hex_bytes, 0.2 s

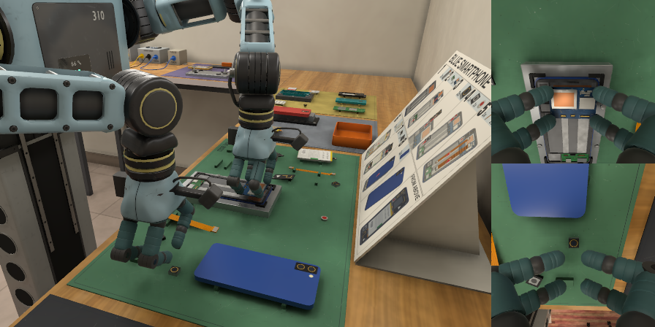R -114 326 388, 0 100 1, -28 1 -96, 15, tips 19 -15 109, 19 16 109, -19 16 109, -19 -15 109. L 20 326 575, 0 100 0, -32 0 -95, 38, tips 19 27 111, 19 -27 111, -19 -27 111, -19 27 111. Base. Camera 349, 1 42 91, 100 -2 0

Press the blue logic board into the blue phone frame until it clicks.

8178128887DF80E81CDE68008008008008008008008008008008008008118008227FB8177E4CBC800800800800800800800800800800800800800800800
